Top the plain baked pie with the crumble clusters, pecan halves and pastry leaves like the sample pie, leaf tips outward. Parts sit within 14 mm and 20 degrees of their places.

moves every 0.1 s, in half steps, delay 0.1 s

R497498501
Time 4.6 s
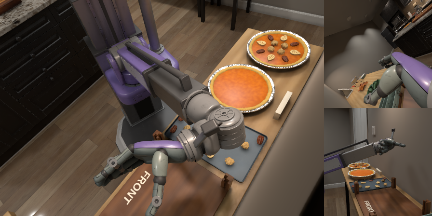C553 R470591274451506413413495549093t515490622i521603619m504605623r487605619l472601598e506601324

R497492501
R497480501e500480500
R499464502e500464500
R499452502e500454500
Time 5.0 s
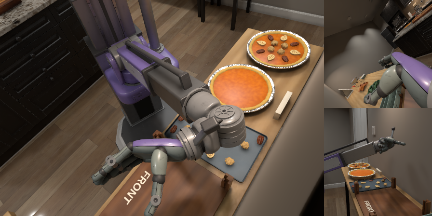C553 R470588274451506413413495549093t515490622i521603619m504605623r487605619l472601598e506599324

R497448501e500450500
R497450501e500452500
R497462501e500462500
R497482501
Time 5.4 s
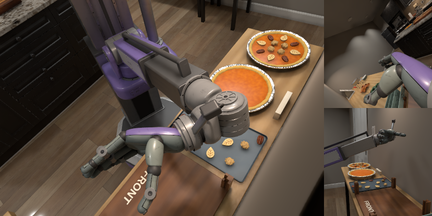C553 R470577274451506413413495549093t515490622i521603619m504605623r487605619l472601598e506589324

R497494501
hold
hold
hold
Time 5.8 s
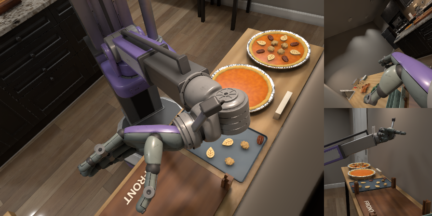C553 R470576274451506413413495549093t515490622i521603619m504605623r487605619l472601598e506587324

hold
B496500500
B486500500
B473500500
B460500500
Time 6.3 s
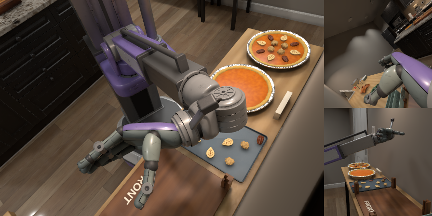C553 R468576277450506413413495549093t515490622i521603619m504605623r487605619l472601598e505587326

B450500500
B444500500
B439500500
B436500500
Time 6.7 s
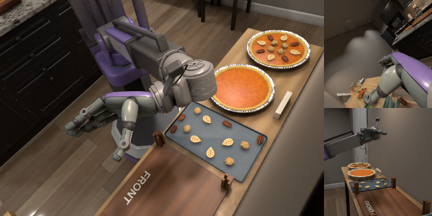C553 R456576297451506413413495549093t515490622i521603619m504605623r487605619l472601598e494587344

B436500500
B442500500
B448500500
B457500500
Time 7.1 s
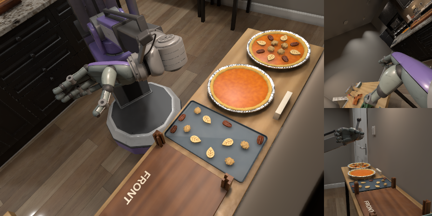C553 R443576320451506413413495549093t515490622i521603619m504605623r487605619l472602598e481587367

B467500500
B479500500
hold
hold
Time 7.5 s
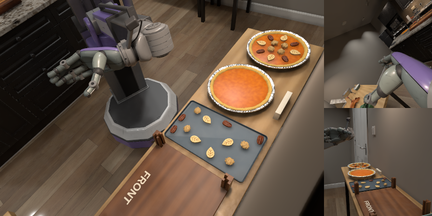C553 R436576331451506413413495549093t515490622i521603619m504605623r487605619l472602598e473587380

hold
hold
hold
hold
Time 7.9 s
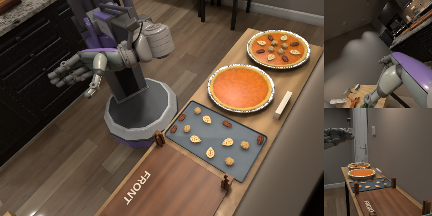C553 R437576330451506413413495549093t515490622i521603619m504605623r487605619l472602598e473587380

Ri499500500m500493501r500498501
Ri497500500m500469498r500479503l500492504
Ri495500500m501449485r500454495l502470507
Rm502445472r503436471l507443493
Ri497500500m502463471r504450461l509442472
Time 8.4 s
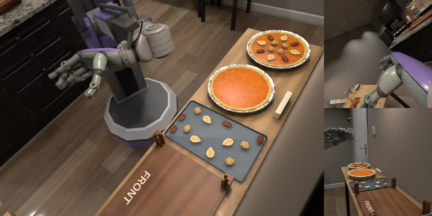C553 R437576330451506413413495549085t515490622i518603619m504576621r487584623l472592603e473587380

Rm501483481r504472464
Rm501494491l504485476
Rm500496493l502496490
R501496498501498503500t500502500i500498501m500497494r500499496l502499495
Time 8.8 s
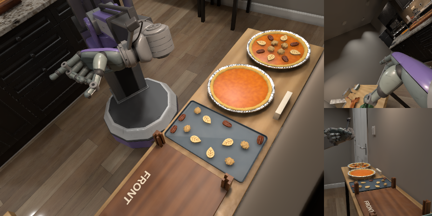C553 R437576330451506413413495549066t515490622i516603619m506539592r491533582l480534576e473587380

R510486483502490513500t500506500i500495502
R524476466505480524500t500509500i500492502l501500499
R543466449508470539500t500510500i500491502
R561460443511464550500t500511500i500490502
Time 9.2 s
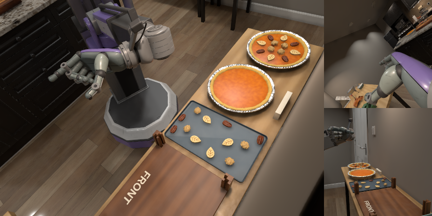C553 R440574326457503410411486543057t515496622i516599620m506536587r491532578l482533571e474588380

R573464445512462555500t500511500i500494501
R582470450513462558500t500511500i500495501
R588478456512464560500t500509500i500495501
R591486462513466563500t500507500i499492501
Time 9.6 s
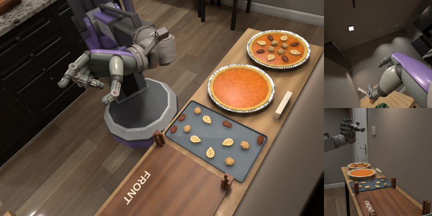C553 R456566314481499402416449517039t515508622i516589622m506536587r491532578l482532571e475592379

R591498469513468563500t500505500i499490501
R596508474513470563500t500504500i500491500
R597518480512470564500t500504500i500495500
R595528488510472563500t500505500
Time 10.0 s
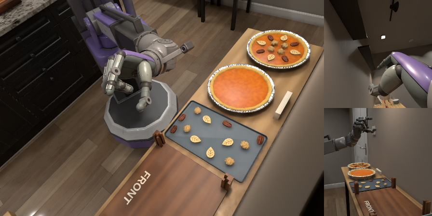C553 R478566307503504400446416495027t515516622i515579623m506536587r491532578l482532571e475596379

R592538493510472563500t500504500i500497500
R588546495511474566500t500499499i500494500
R585558500511474566500t501511496i502481497m500499497r500499496l501500497
R579566506509474565500t500498500i500499500m501500500r500499500l501500500
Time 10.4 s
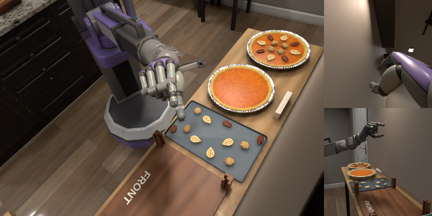C553 R498574305517516403493402483020t515520622i515575623m506536587r491532578l482532571e475600378

R570574510509476565500t500500501i499504500m500500501l500500501
R564580514509476565500m500501502
R556588518511474566500
R549594523511474566500
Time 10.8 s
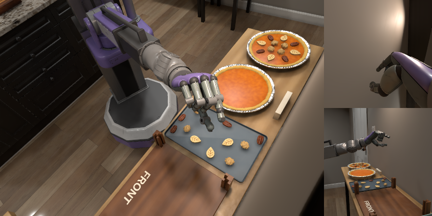C553 R515591307522530407542411481018t515521622i515572623m506536587r492531578l481532571e476604378

R537598528509474565500
R529600530509474565500
R516602532511472566500
R506604534512472564500
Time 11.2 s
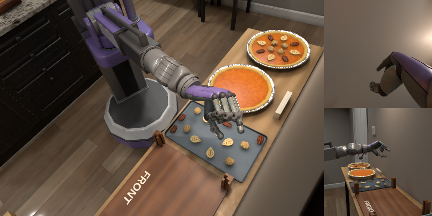C553 R523613312520545413581443489019t515521622i515573623m506537587r492531578l481532571e476608378

R495602536512474560500
R488596537511476557500
R484572532511480545500
R485548522510486531500
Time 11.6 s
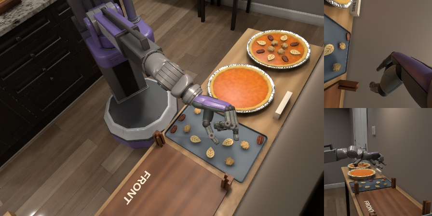C553 R523636320512557419599485504019t515521622i515573623m506537587r492531578l481532571e476612378

R491524511507492516500
R495506504
R497498501500500500500
hold
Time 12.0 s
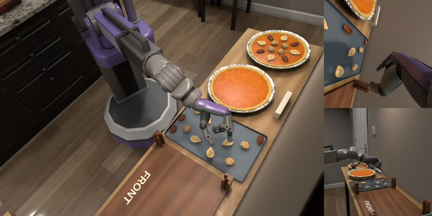C553 R521643323509562422599500511019t515521622i515573623m506537587r492531578l481532571e476613378

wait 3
R497496501
R496494502
hold
hold
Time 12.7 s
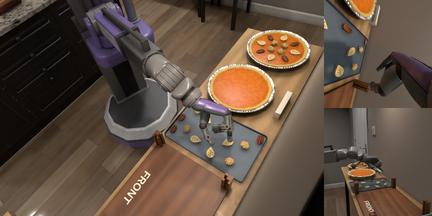C553 R521642323509562422599500511019t515521622i515573623m506537587r492531578l481532571e476612378

R500498500500498500500
R506498494502494501500
R512502486502486501500
R521516480503478499500
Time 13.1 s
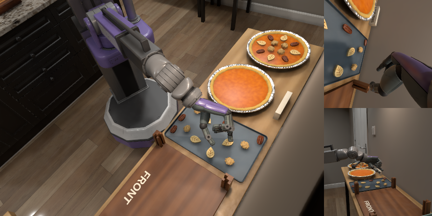C553 R522642322510562422599500513019t515521622i515573623m506537587r492531578l481532571e476612377

R525538477504474500500
R520560481504480500500
R510574490503486499500
R504564498
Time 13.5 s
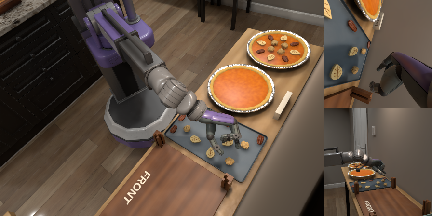C553 R527651318522564426596500528019t515521622i515573623m506537587r492531578l481532571e478618367

R500544500
R499522502
hold
hold
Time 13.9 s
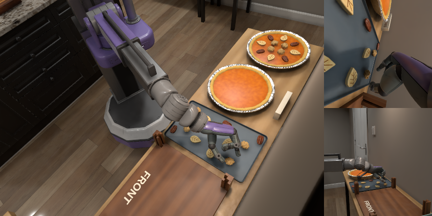C553 R528661318524564427595500531019t515521622i515573623m506537587r492531578l481532571e478627365

R497496501
R497500501
R497514501
R499528502
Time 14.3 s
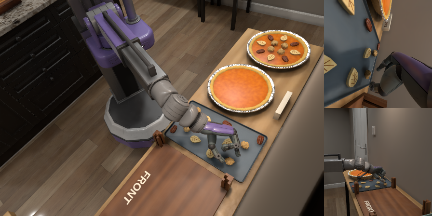C553 R528662318524564427595500531019t515521622i515573623m506537587r492531578l481532571e478628365

R499530502
R498522503
R496510502
hold
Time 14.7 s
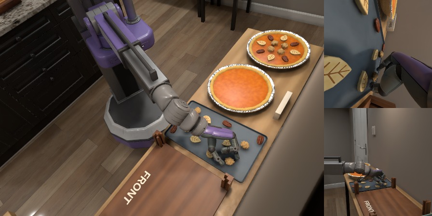C553 R528668318524564427595500531019t515521622i515573623m506537587r492531578l481532571e478633365

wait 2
Rt500505500i500498500
Rt500506500i500497500
Rt500506500
Rt500505500i500497500
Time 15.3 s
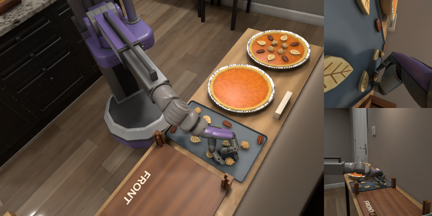C553 R528668318524564427595500531013t515526622i515571623m506537587r492531578l481532571e477633365

Rt500504500i500497500
Rt500504500i500497500
Rt500505500i500497500
Rt500502499i500498500m500500499r500500499l501500500
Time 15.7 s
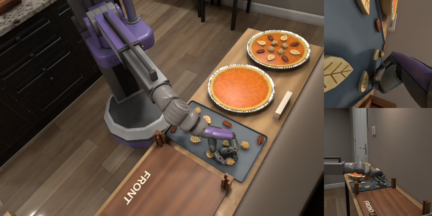C553 R528668318524564427595500531008t515530622i515569623m506537587r492531578l481532571e477633365

Rt500502499m500499497r500500497l501500498
Rt500504499i501495500m500498496r500499497l501500497
Rm500498496r500499496
Rt500505499l501500498
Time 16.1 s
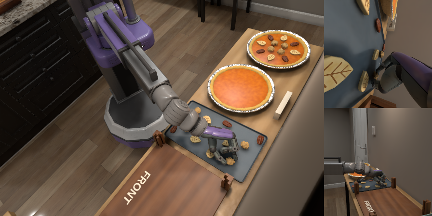C553 R528668318524564427595500531006t515530622i515568623m506535584r492530576l482532568e477633365

Rr500500497
R499490502
R499474502
R504456516500498500500
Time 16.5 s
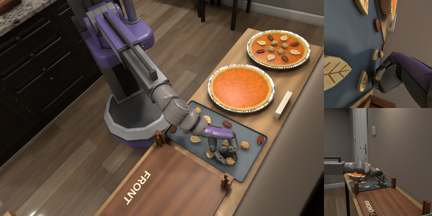C553 R528667318524564427595500531006t515530622i516568623m506535582r492530574l482532567e478633365

R513444542500496500500
R522448566500494500500
R529464586500492500500
R533482595500490500500
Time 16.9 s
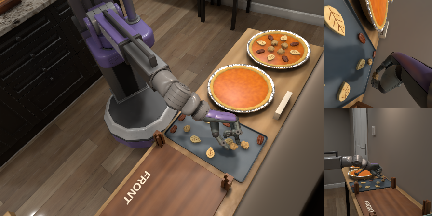C553 R532657328526564428594500534006t515530622i516568623m506535582r492530574l482532567e479624372

R536492599500490500500
R535496601500490500500
R535498601501490498500
R534498598501490498500
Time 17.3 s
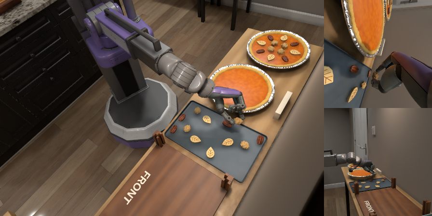C553 R539655350531564430591501541006t515530622i516568623m506535582r492530574l482532567e483622389

R535500601500490500500
R534498598500490500500
R533498595501490498500
R528498580501492498500
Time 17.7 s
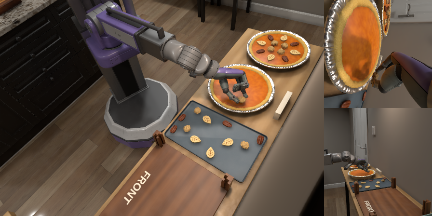C553 R546656372536564432588500547006t515530622i516568623m506535582r492530574l482532567e487623406

R521498563502494501500t502505499i500497500m500500499l501500500
R511498536502496501500
R504498514
hold
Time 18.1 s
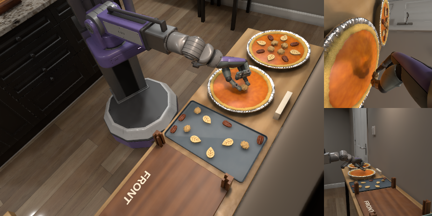C553 R550656383538565434586500550006t516531622i515568623m506535582r492530574l482532566e490623417

hold
R497498501
R496506500
R496520500
R497526498t499504499l501500500
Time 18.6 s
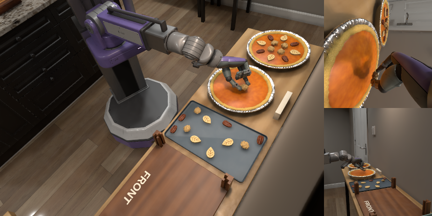C553 R551656383538565434586500550006t516531622i515568623m506535582r492530574l482532566e490623417

R498520499
R497512501
hold
hold
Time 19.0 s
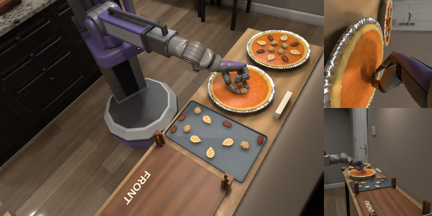C553 R550661383538565434586500550006t516531622i515568623m506535582r492530574l482531566e490627417

hold
Rt500502499i500498500
R498496499t501500500i499500500r500500501l500500501
R498496499502500501500t500499500i500501500r500500501l500500501
Rr500500499l501500500
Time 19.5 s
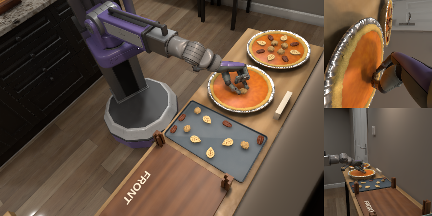C553 R550661383538565434586500550007t516530623i515568623m506535582r492530574l482531566e490627417

R497496501502500501500t500499500i501501500r500500499l500500499
R497494501t500499500i500502500
R498486499502500501500t500495500i500505500l500500501
R497478494t500492500i500506500m500501503r500500502l500501502
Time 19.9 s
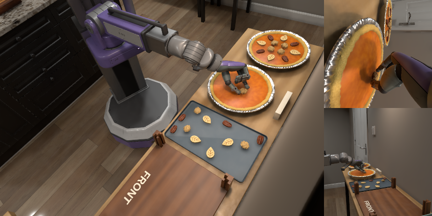C553 R550660383538566435586500550009t516528623i516570623m506535582r492530574l482531566e490626416

R493474473i500504500r499501503
R487478446i500501500m500501503l500501502
R481486420499500497500t499499500m500501503r500501502l500501503
R480494403
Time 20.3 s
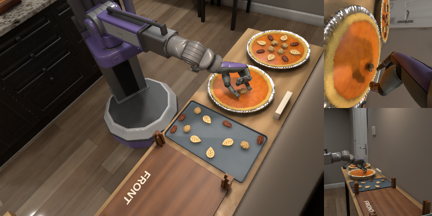C553 R549656375538566435586500551019t516521623i516574623m506536585r491531576l482532568e490623411

R479498396498500499500r500500501
R479500396
R479498396498500499500t500500499
R478498398
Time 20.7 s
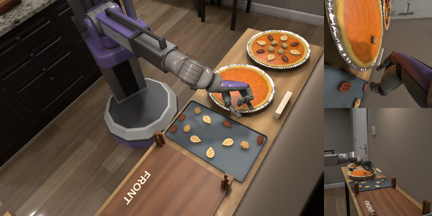C553 R546656353538566435586500551019t515521623i516574623m506536586r491531578l481533570e488622391

R480504406498500499500
R483512421
R487520446
R491522472498502499500
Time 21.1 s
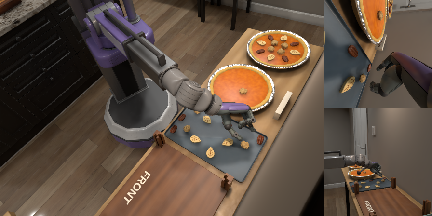C553 R543658333539565435586500551019t515521622i516574623m506536586r491531578l481533570e487624372

R494516490l501500501
hold
hold
R499496502
R499498502
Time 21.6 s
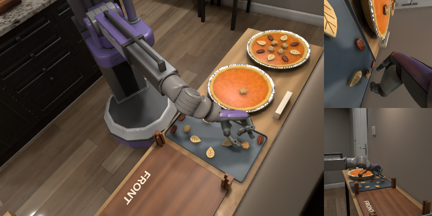C553 R542661331539565434586500550019t515521622i516574623m506536586r491531578l482532570e486627369

R499514502
R499530502
R499530502
R497522501
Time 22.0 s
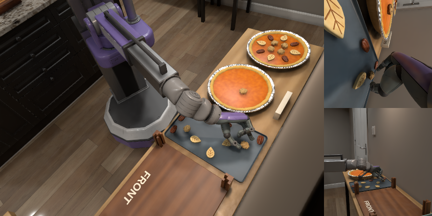C553 R542666331539565434586500550019t515521622i516574623m506536586r491531578l482532570e486630369

R497510501
hold
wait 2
Rt500503500i499492499
Rt500504500i500491499
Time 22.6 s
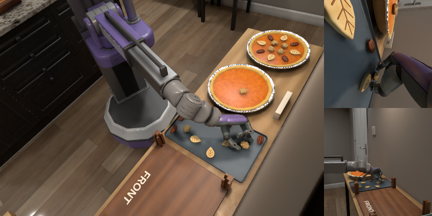C553 R542668331539565434586500550019t515521622i516574623m506536586r491531578l482532570e486633369

Rt500504500
Rt500504500i500498500
Rt500504500
Rt500504500i500499500
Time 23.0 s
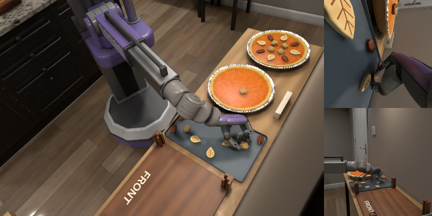C553 R542668331539565434586500550011t515525622i515566622m506536586r491531578l482532570e486633369

Rt500504500i500497500
Rt500501500i500499500
Rt500502499i500498500m500499498r500499498l501500499
Rm500499497r500499496l501499498
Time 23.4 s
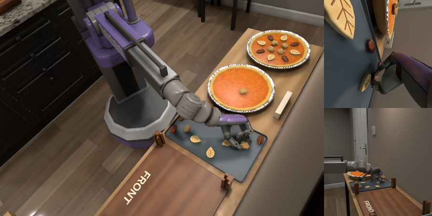C553 R542668331539565434586500550009t515528622i515566623m506536586r491531578l482532570e486633369

Rt500504499i500496499m500499496l501499497
Rm500499497r500499496
Rl501500498
hold
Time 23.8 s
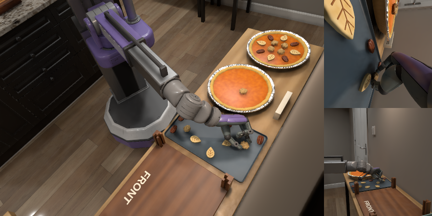C553 R542668331539565434586500550007t515528622i515565622m506535583r492530575l482531567e486633369

Rm500499499r500500498
R499488502
R498470503
R502450520
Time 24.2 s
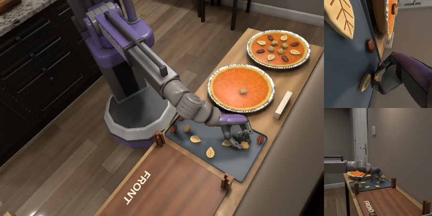C553 R542667331539565434586500550007t515528622i515565622m506534582r492530573l482531566e486632369

R510436547498504499500
R519442575498508499500
R525460597500510500500
R530478609500510500500
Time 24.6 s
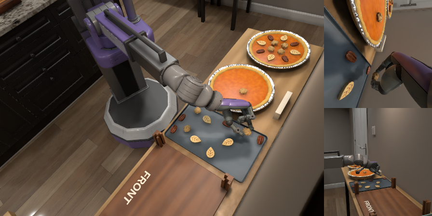C553 R544656340537564433588500548007t515528622i515565622m506534582r492530573l482531566e488623379

R529490611500510500500
R529496614500510500500
R528498613500512500500
R527498610500510500500
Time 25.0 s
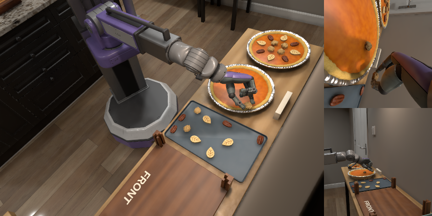C553 R550654364531564430591500541007t515528622i515565622m506534582r492530573l482531566e493621403

R528498608501510498500
R525502593501508498500
R517508567500506500500
R508510539500504500500
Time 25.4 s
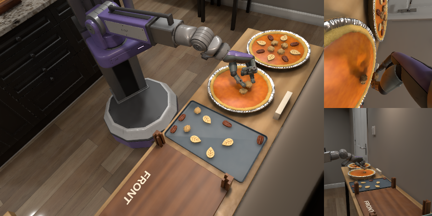C553 R556654387526564428594500533007t515528622i515565622m506534582r492530573l482531566e497622426

R503504515
R501500503
hold
hold
